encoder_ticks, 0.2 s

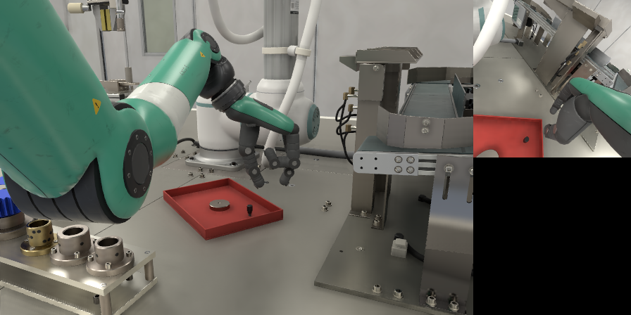R joints -16 34 74 -38 -95 68, 771 64 942, 2 -4 -100, 50 -87 5, 15, tips 21 33 153, 23 83 155, 9 54 93. Camera 96 -194 1190, 86 42 -28, 44 -90 -2
1869,2438,2888,1611,964,2818,15,21,33,153,23,83,155,9,54,93

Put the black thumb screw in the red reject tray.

1870,2437,2889,1609,963,2818,15,22,33,153,23,83,155,9,54,92
